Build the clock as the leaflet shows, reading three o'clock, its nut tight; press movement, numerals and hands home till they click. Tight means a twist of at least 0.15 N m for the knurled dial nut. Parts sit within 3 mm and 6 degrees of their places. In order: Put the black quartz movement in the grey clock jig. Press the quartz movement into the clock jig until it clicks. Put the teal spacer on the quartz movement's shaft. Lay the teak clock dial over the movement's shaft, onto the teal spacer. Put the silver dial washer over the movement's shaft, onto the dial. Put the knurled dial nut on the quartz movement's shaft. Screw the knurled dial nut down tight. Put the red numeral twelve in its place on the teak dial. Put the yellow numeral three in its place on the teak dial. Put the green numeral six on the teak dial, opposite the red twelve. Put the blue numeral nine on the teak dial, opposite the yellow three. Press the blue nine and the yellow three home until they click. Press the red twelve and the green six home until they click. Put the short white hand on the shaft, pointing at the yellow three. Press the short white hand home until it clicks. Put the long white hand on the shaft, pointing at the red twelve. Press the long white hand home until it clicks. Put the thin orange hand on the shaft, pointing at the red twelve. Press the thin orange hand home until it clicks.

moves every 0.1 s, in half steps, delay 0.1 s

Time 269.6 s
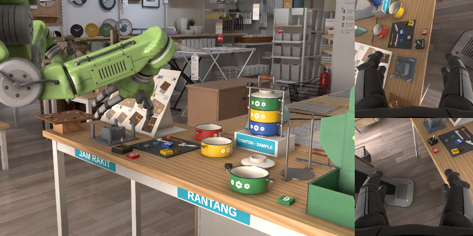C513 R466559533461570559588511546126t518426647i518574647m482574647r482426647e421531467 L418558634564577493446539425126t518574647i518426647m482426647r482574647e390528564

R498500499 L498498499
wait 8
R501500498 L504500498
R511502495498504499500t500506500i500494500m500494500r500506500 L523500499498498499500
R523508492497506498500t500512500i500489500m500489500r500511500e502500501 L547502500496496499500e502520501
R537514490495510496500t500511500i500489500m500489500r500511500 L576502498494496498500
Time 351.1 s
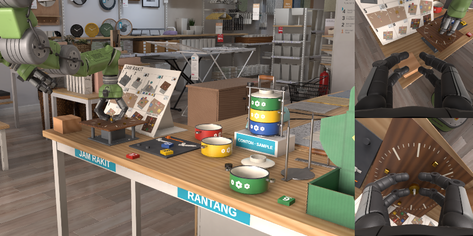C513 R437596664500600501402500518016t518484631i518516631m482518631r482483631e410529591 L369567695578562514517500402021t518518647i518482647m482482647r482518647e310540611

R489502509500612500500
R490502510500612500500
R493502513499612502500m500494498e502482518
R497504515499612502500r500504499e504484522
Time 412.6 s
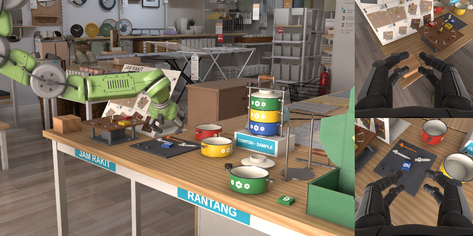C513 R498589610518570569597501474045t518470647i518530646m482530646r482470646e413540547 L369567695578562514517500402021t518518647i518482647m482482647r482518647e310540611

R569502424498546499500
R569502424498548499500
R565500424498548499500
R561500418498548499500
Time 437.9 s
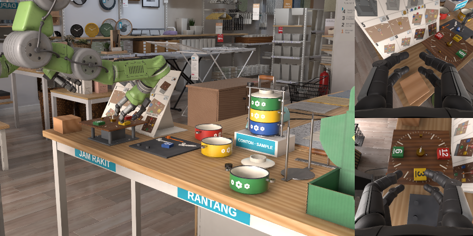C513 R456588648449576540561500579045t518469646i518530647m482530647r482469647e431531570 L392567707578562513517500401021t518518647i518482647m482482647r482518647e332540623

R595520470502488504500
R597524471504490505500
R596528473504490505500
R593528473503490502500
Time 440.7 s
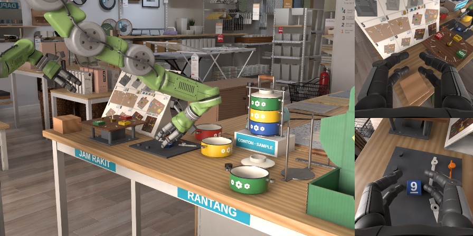C513 R492608638438571535549500587045t518469646i518530647m482530647r482469647e470529583 L392567706578562513517500401021t518518647i518482647m482482647r482518647e332540623

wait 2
Rt500505500i500495500m500495500r500505500
Rt500510500m500490500r500510500
Ri500495500m500495500
Rt500504501i500495500m500495500r500506500
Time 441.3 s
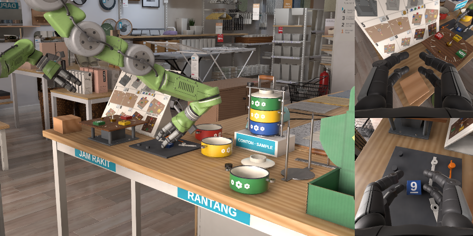C513 R492608638438571535549500587037t518474646i518527647m482527647r482470647e470528583 L392567706578562513517500401021t518518647i518482647m482482647r482518647e332540623

Rt500502500i500495500m500496500r500507499
Rt500503499i500496499m500495499r500507498
Rt500513495i500483494m500482493r500522493
Rt500521491i500472487m500471486r500534486
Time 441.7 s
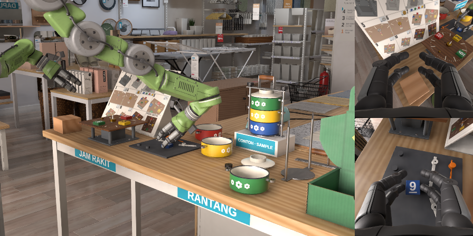C513 R492608638438571534549500587026t518480646i518521646m482521647r482473647e470528583 L392567706578562513517500401021t518518647i518482647m482482647r482518647e332540623

Rt500519492i500473487m500469485r500535485
Rt500488504i500513505m500501501r500505500
R498494499t500486506i500516507m500501502r500506500
R498484499m500501502e492504497
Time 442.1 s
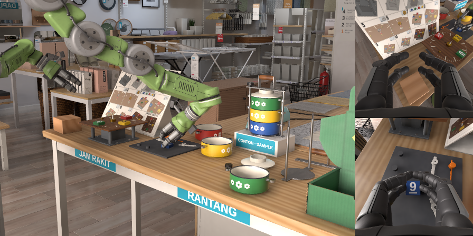C513 R492608638438571534549500587000t518492642i518505640m482520646r482476646e470528583 L392567706578562513517500401021t518518647i518482647m482482647r482518647e332540623

R489470512500508500500r500507499e473516490 Le500500503
R474456533500522500500t500499500m500496499
R458450551500536500500r500506499
R448450561502544501500m500494498
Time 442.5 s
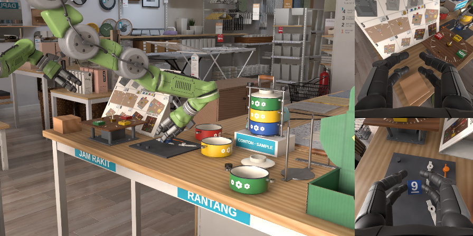C513 R490603642441571539555500583024t518480647i518520646m482525648r482478647e463532581 L392567707578562513517500401021t518518647i518482647m482482647r482518647e332540623

R445452569502548501500m500493498r500506499
R446454572502548501500m500492498
R446454572502550501500m500492498r500507498
R446454572502550501500
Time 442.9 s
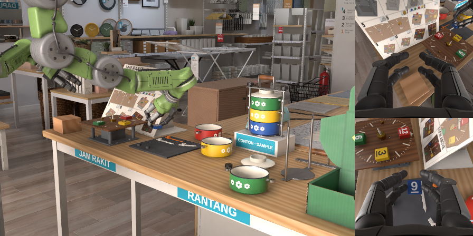C513 R479593657458572556580500560025t518480646i518520646m482524648r482478648e444538575 L392567706578562513517500401021t518518647i518482647m482482647r482518647e332540623

R443460565503548500500m500491497r500508498
R438466559503548500500m500490497
R432474550502552501500m500490497
R425484539502556501500m500490497r500509497
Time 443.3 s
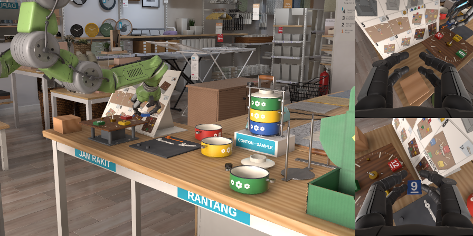C513 R467584672482571568596500526025t518480646i518520646m482523647r482478648e429541571 L392567707578562513517500401021t518518647i518482647m482482647r482518647e332540623

R416494531500560500500m500489497
R410500522501560498500
R405506515501560498500m500488496r500510496
R405510513502560501500
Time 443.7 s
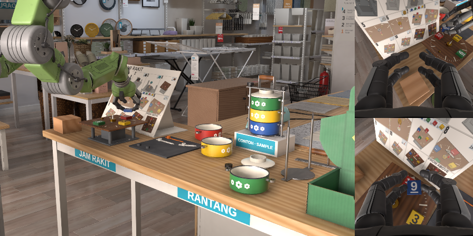C513 R450583679512572569599500483025t518480646i518520646m482523647r482477647e417541563 L392567707578562513517500401021t518518647i518482647m482482647r482518647e332540623

R406510511502562501500m500488496r500511496
R409512510501560498500m500488496
R427512509501548498500
R462516505502526501500m500487496r500513496
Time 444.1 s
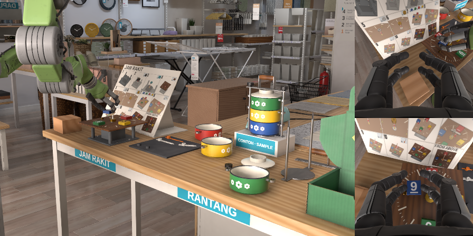C513 R431585682541571557582499442025t518480646i518520646m482522647r482477647e411541569 L392567707578562513517500401021t518518647i518482647m482482647r482518647e332540623

R491514499502508501500
R501508496
Rm500486496r500514496
hold
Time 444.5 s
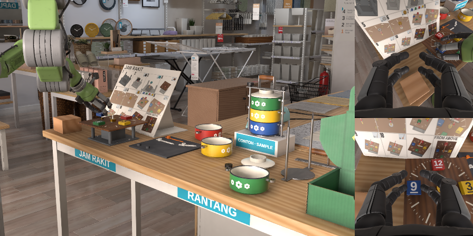C513 R426588683548570553574500433025t518480646i518520646m482522647r482477647e409541573 L392567707578562513517500401021t518518647i518482647m482482647r482518647e332540623

Rr500515496
hold
Rm500485496r500516496
R502498497
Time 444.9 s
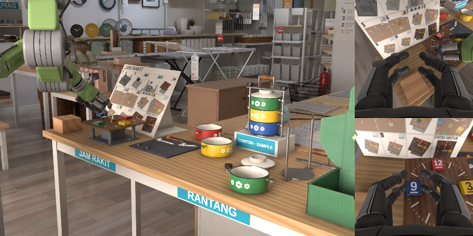C513 R426588682548571553574500433025t518480646i518520646m482522647r482477647e409541573 L392567707578562513517500401021t518518647i518482647m482482647r482518647e332540623

Rr500516495
Rm500484495
Rm500483495r500517495
hold
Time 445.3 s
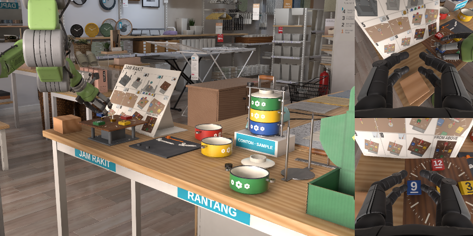C513 R426588682547571553574500433025t518480646i518520646m482522647r482478647e409541573 L392567707578562513517500401021t518518647i518482647m482482647r482518647e332540623

Rr500517494
R501500496500502500500m500482494
R501502496500504500500r500518494
R502506497500506500500e498522506 Le500498500
R502510497500506500500m500481494
R500508497r500519493
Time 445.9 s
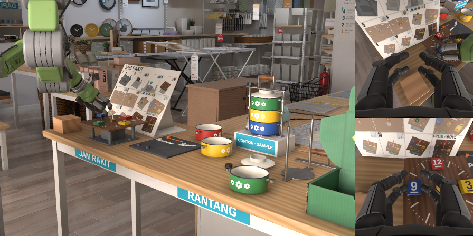C513 R426589682549571551572500431025t518480646i518520646m482523647r482478647e408542574 L392567707578562513517500401021t518518647i518482647m482482647r482518647e332539623

R500506497m500481493
R500508497m500480493
R500508497
hold
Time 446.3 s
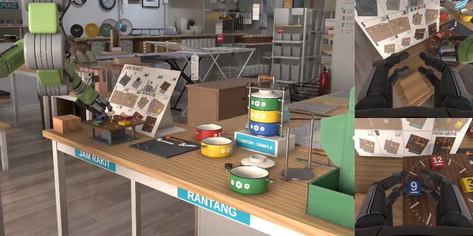C513 R426591682550571551571500430025t518480646i518520646m482522647r482478647e408544574 L392567707578562513517500401021t518518647i518482647m482482647r482518647e332539623

Rr500520492
Rm500479492
hold
hold
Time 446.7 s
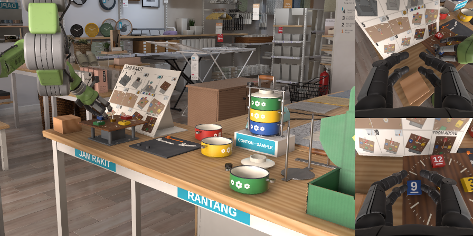C513 R426591682550571551572500430025t518480646i518520646m482522647r482478647e408544574 L392567707578562513517500401021t518518647i518482647m482482647r482518647e332539623

R501500498m500478492r500521492
hold
R500498500
R502498501
R504500501m500477491r500522492
hold
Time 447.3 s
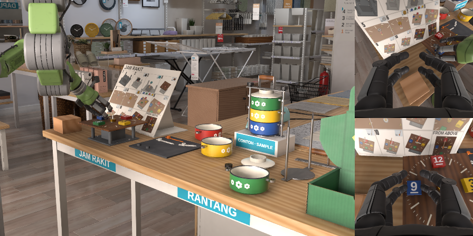C513 R426591682550571550572500430025t518480646i518520646m482522647r482478647e408544575 L392567707578562513517500401021t518518647i518482647m482482647r482518647e332539623

R503498500
R503498502m500477491
Rr500523492
Rr500523491
R503500500m500476490
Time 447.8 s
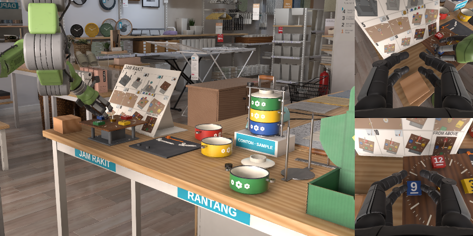C513 R426591682549571550572500430025t518480646i518520646m482522647r482478647e408544575 L392567707578562513517500401021t518518647i518482647m482482647r482518647e332539623

hold
Rr500524491
R504498501m500475490
hold
R503498502
Rr500525491
hold
Rm500474490
hold
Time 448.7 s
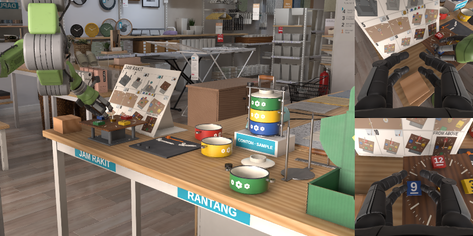C513 R426591683549571550572500430025t518480646i518520646m482522646r482478647e408544575 L392567707578562513517500401021t518518647i518482647m482482647r482518647e332539623

R503498500r500526490
R500498497
Rm500473490
hold
hold
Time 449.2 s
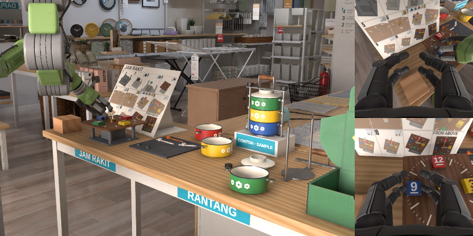C513 R426591682549571550572500430025t518480646i518520646m482522647r482478647e408544575 L392567707578562513517500401021t518518647i518482647m482482647r482518647e332539623

Rt500497500i500503500m500475490r500524490
Rt500492500i500508500m500481492r500518492
Rt500487500i500514500m500488494r500511494
Rt500489500m500491494r500508495
Rm500493495r500506496
